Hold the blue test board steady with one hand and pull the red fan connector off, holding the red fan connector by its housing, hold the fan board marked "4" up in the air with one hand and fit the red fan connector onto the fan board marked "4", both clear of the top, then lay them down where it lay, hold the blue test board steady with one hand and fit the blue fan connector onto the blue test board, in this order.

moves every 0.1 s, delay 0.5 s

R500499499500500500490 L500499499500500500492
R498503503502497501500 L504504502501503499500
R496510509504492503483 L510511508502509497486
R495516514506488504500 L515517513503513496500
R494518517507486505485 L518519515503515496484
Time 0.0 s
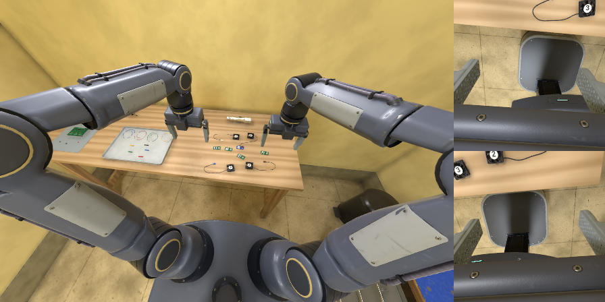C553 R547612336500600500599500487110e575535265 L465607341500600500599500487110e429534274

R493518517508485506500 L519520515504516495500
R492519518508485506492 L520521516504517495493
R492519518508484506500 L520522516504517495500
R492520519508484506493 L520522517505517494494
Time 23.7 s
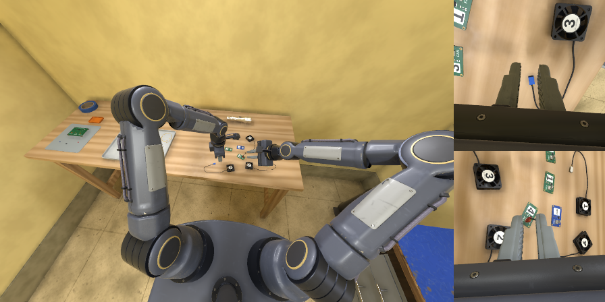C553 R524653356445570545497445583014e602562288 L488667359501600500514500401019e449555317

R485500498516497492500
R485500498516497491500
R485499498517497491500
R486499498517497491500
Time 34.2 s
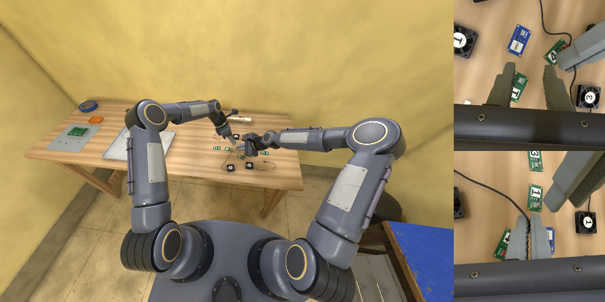C553 R514662373442573535506461592003e589570306 L509660383547588490513482402031e441574331

R506499502491502506500e501511505 L507506500503505499500
R503499501495501503500e500507504 L503503499
R500499499
hold
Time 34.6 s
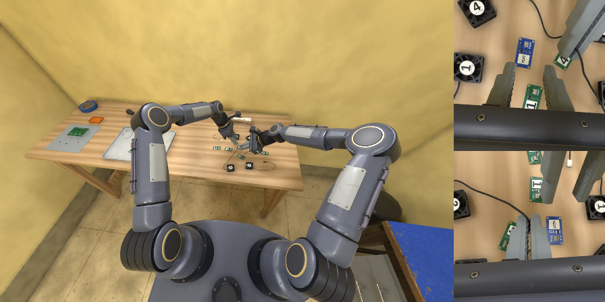C553 R518663374434573520513485598003e592576308 L512662385548587491491494401031e441579333

hold
hold
R500501507 L501507500
R499504514 L503515499
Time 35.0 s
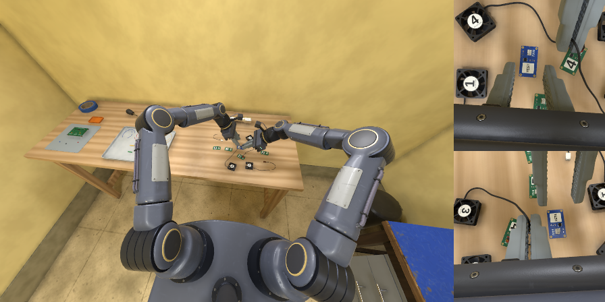C553 R521662375429569512517500599003e593580309 L515665386549587491483500401031e443581334

R499506517 L503518499
R499506517 L502516499501501500500
R500506513501500499500 L501513499
R500507509 L501511499
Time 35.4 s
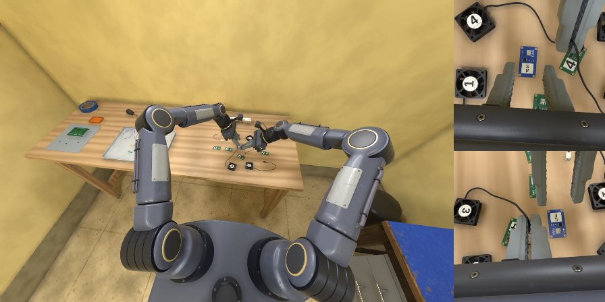C553 R521663376429569512517500599003e593580309 L515665386549587491484500401031e443581334

R500507505 L501508499
R499506502 L500505499
R499503500 L500502499
hold
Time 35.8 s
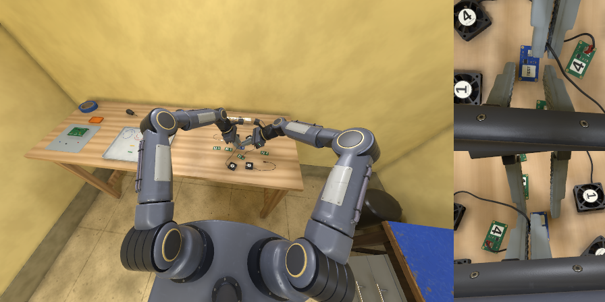C553 R520665383429569512517500599003e590585313 L516672386549587491483500402031e444585336

hold
L500500499500500500469
hold
hold
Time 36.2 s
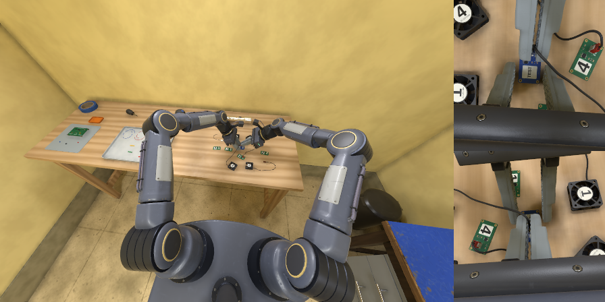C553 R520668385429570512517500599003e589588315 L517676386549587492483500402031e444588336

hold
hold
hold
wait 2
R500500499
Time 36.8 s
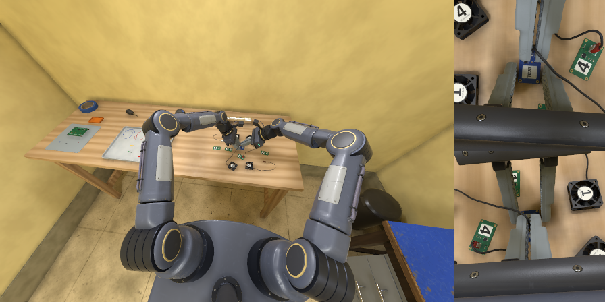C553 R520668385429570512517500599003e589588315 L517676386549587491483500401025e445588337

R500502499501500500500
R501503499
R500503499
R500503499
R500502499
R500502499
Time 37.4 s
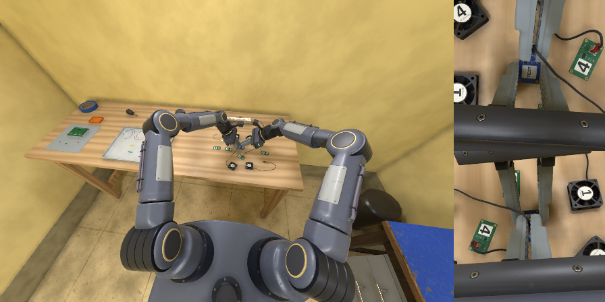C553 R520669385429570512517499599003e589588315 L517676386549587491483500402024e445588337

hold
hold
hold
R500502499
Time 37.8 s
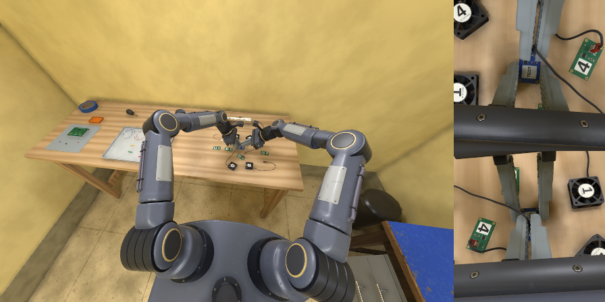C553 R520670385429570513517499599003e589589315 L517676386549587491483500402024e445588337

R500504499
R500506499
R500507499
R499508500
R499509500
hold
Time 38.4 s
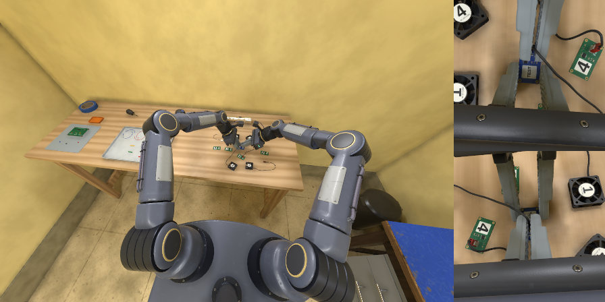C553 R520670385429569513517499599003e589590315 L517676386549587491483500402024e445588337

hold
R500504499
R500502499
R500500499
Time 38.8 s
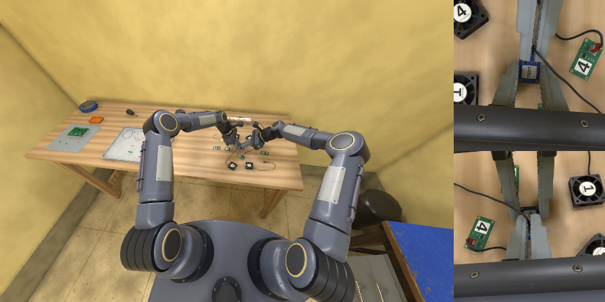C553 R520672385429569513517499599003e589591316 L517676386549587491483500401024e445588337

R500499499
R500498499
hold
hold
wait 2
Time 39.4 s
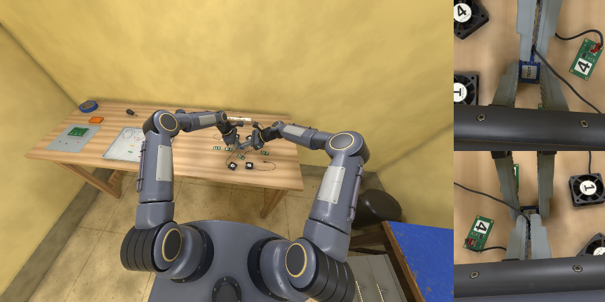C553 R521672385429569513517499599003e589591316 L517676386549587491483500401024e445588337

R500498499
hold
R500498499
hold
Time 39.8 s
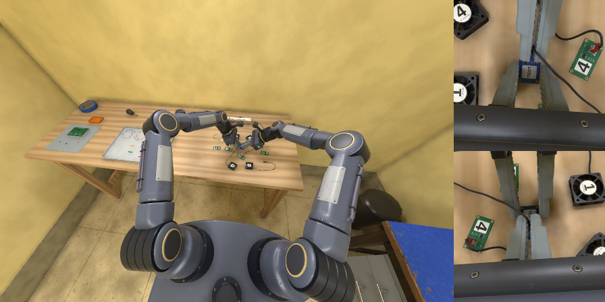C553 R521672385429570513517499599003e589590316 L517676386549587491483500402024e445588337

hold
R500499499500500500512 L500500499500500500510
L500500499500500500508
hold
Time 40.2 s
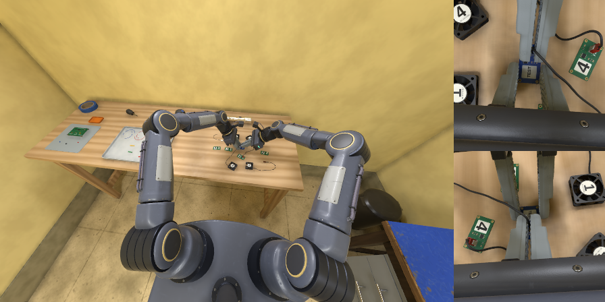C553 R521672385429570513517499599003e589590315 L517676386549587491483500402024e445588337

hold
hold
hold
R501498499 L498499500
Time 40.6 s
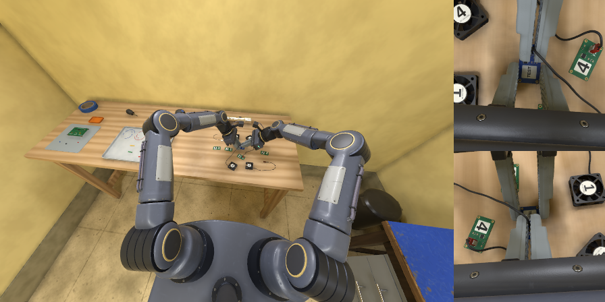C553 R521671385429570513517499599003e589590315 L517676386549587491483500402024e445588337

R506492498 L494492501
R512485495 L488483501
R517477491 L483475500
R519472488 L479471499
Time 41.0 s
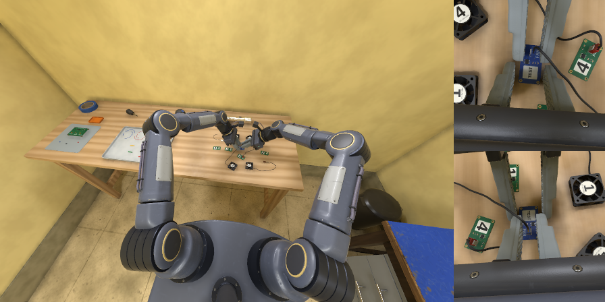C553 R521671385429570513517499599015e589590315 L517676386549587491483500402032e445588337

R521467486 L477467498
R522463483 L476464498
R520462482 L476464496
R517467484 L477469496
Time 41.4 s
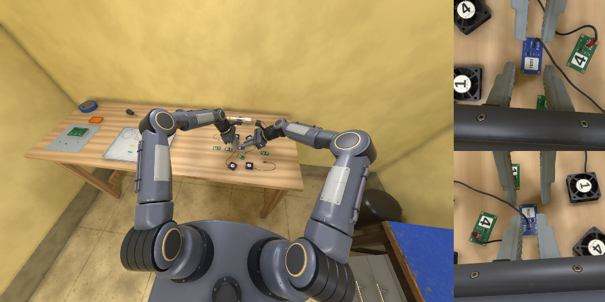C553 R524667384429570513517499599015e591588314 L514672386549587491483500402032e443586336

R511479490 L485480497
R503493495 L495493498
hold
hold
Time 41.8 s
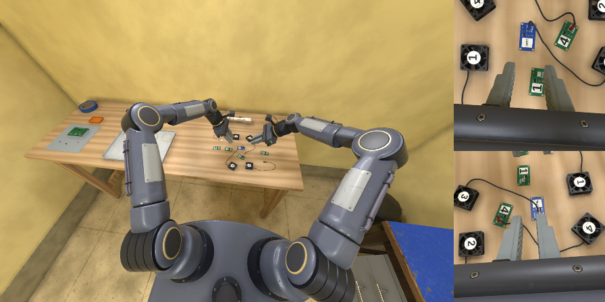C553 R533653378430570513517499599015e596577305 L504658386549587492483500401032e436577331

hold
R500499499
hold
hold
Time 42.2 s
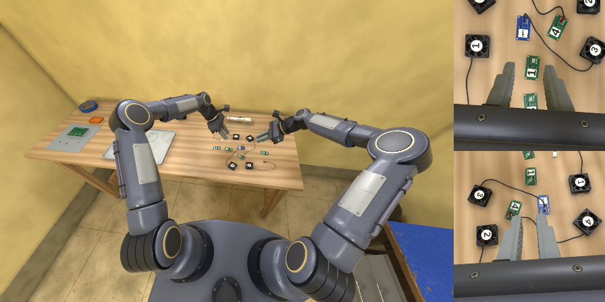C553 R537646375429570513517499599015e599571299 L499651385549587491483500402032e432572327

hold
hold
hold
hold
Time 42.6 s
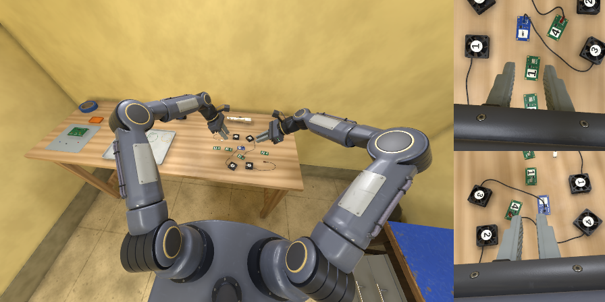C553 R537646375429570513517499599015e599571299 L499651385549587491483500402032e432572327

hold
hold
hold
hold
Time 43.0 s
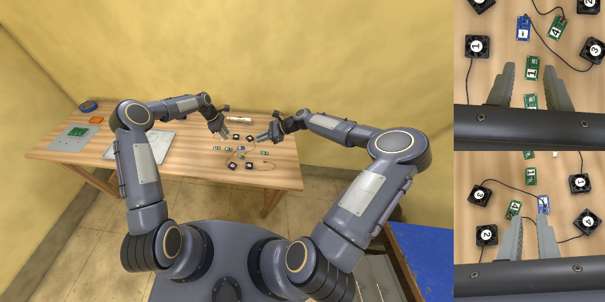C553 R537646375429570513517499599015e599571299 L499651385549587491483500402032e432572327

done
